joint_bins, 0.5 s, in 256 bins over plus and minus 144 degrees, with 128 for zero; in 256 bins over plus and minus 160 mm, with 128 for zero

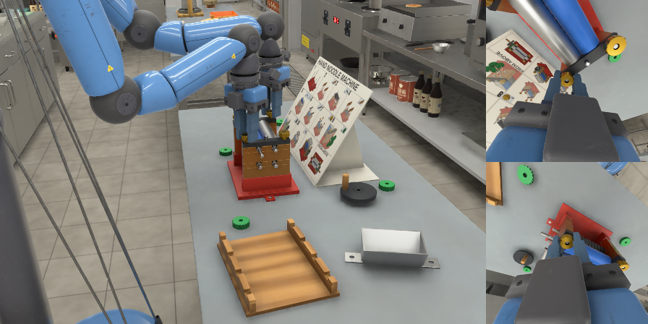R joints -16 8 100 0 -108 169, 467 -107 160, 0 0 -100, -45 89 0, 26. L joints -21 32 64 0 -96 -133, 590 21 161, 0 -1 -100, -44 90 -1, 25. Torso joints 831. Base. Camera 64 -1124 600, 32 85 -42, 93 -37 -4

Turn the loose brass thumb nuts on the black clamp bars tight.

128 128 128 128 128 128 111 128 128 128 128 128 128 96 128 128 128 128
